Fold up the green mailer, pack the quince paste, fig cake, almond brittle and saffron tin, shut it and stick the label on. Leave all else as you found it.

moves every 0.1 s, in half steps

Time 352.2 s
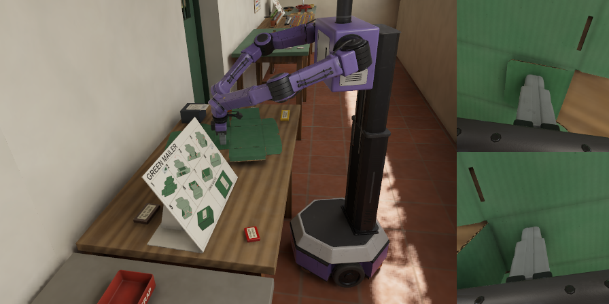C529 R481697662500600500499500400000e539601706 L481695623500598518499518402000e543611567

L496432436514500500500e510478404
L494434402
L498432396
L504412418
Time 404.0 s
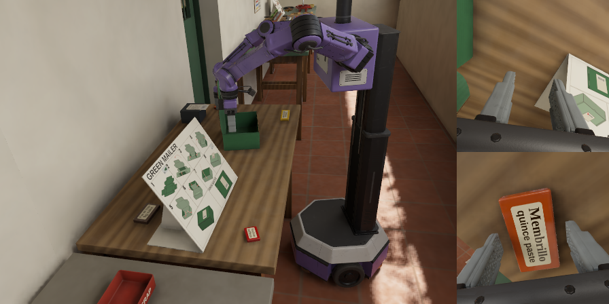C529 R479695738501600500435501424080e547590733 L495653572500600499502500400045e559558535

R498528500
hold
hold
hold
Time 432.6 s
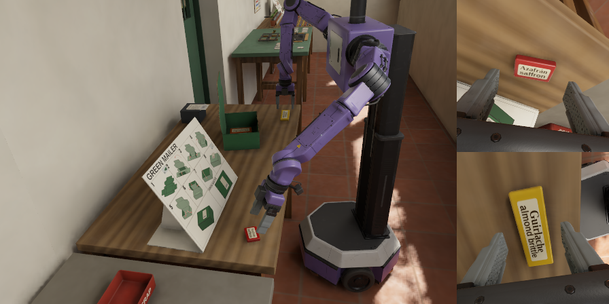C529 R564687700500600500598500482068e582562743 L512686465457590493516500401082e599589498

hold
hold
hold
R496516490 L486516496
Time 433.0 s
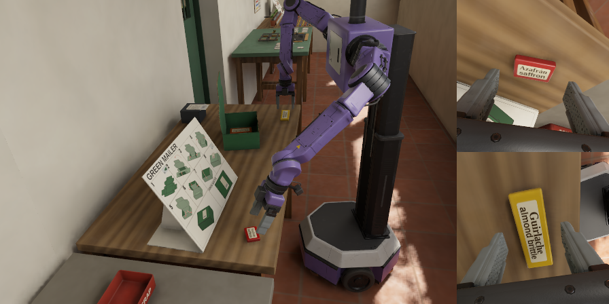C529 R565687700500600500598500482068e582562743 L511686465457590493516500401082e599589498

R491534480 L474534495
R491550478 L474550495
R494552484 L480556499
R498542494 L492544500
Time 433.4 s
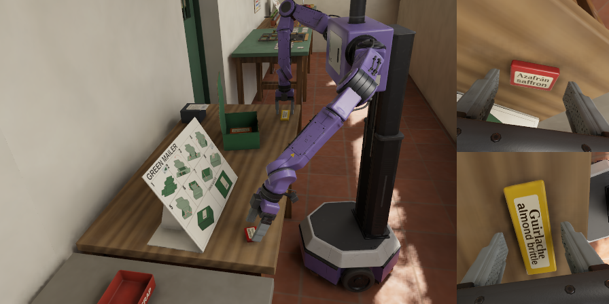C529 R563695697501600500598500482068e576568741 L507694465457590493516500401082e591593501

R502526498 L500526500
R502514500 L502510500
L502504500
hold
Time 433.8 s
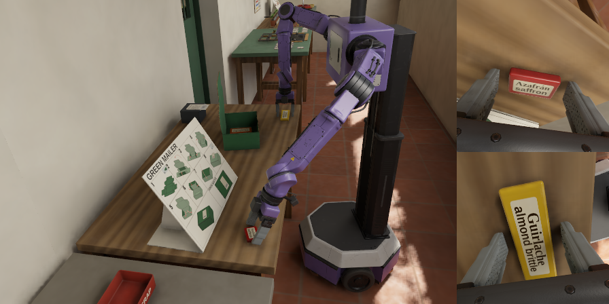C529 R564697697500600500598500482068e575571740 L508696465457590493516500401082e589596502

R498500500500500500471 L500502500500500500472
hold
hold
R502500502500500500492
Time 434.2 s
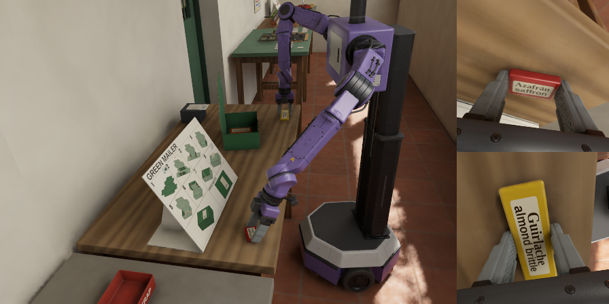C529 R563697697500600500598500482044e575571740 L508696465457590493516500401059e590596502

R500498500 L500498500
R500488500 L500488500500500500492
R500472500 L500472500
R500436500e532448507 L500436500
R502412500 L500412502
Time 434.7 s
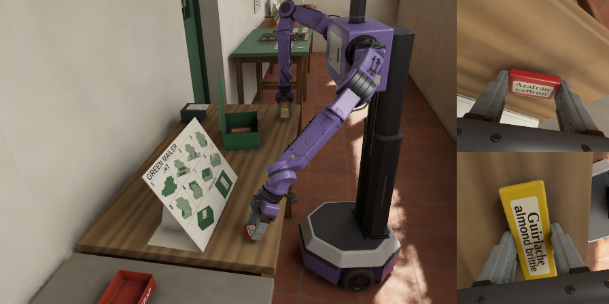C529 R563693697500600500598500482044e576568741 L508692465457590493516500401059e591593501

R502422500 L502422500
R504452500 L502454502
hold
hold
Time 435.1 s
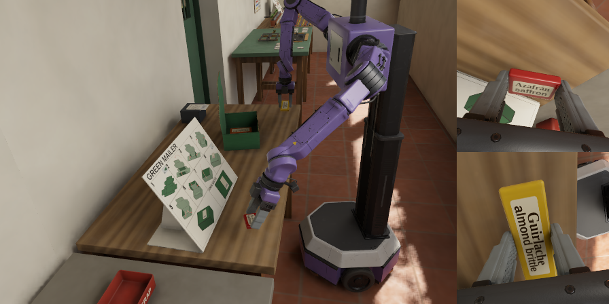C529 R564683697500600500598500482044e582560741 L508682465457590493516500401059e596588499

hold
L500498500
R492482502500504500500 L502472500
R476452503500514500500 L502428502
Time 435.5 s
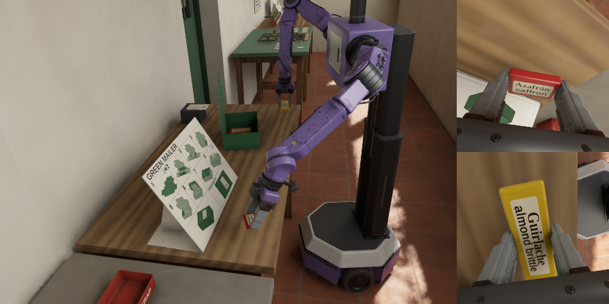C529 R563683697500600500598500481044e582559741 L508682465457590493516500401059e596588499

R462426503500526500500e538450495 L499398522500502500500e561482480
R454416499500536500500 L498394556500504500500
R448422492500544500500 L499416592
R439436480500548500500 L498446622500504500500
